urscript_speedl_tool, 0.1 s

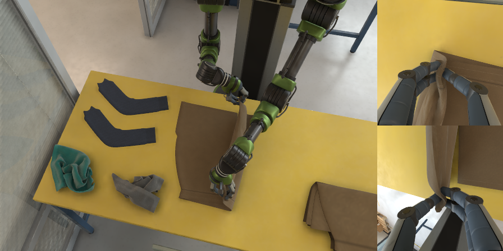R 193 1409 882, 42 90 -14, -89 44 10, 0, tips 0 -5 145, 12 8 146, -12 8 146. L 102 1444 452, 18 93 -33, -97 22 10, 0, tips 0 10 143, 12 -7 147, -12 -6 146. Base. Camera 2328, -3 88 47, 100 3 0

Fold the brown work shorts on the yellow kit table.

speedl(in_tool([-0.001, 0.004, -0.002, 0.00, 0.00, 0.00]), a=5) # right
rq_move(255) # right
set_thumb([0.000, 0.000, 0.000]) # right
set_index([0.000, 0.000, 0.000]) # right
set_middle([0.000, 0.000, 0.000]) # right
speedl(in_tool([0.000, 0.004, -0.001, 0.00, 0.00, 0.00]), a=5) # left
rq_move(255) # left
set_thumb([0.000, 0.000, 0.000]) # left
set_index([0.000, 0.000, 0.000]) # left
set_middle([0.000, 0.000, 0.000]) # left
set_base([0.022, -0.292, 0.24])
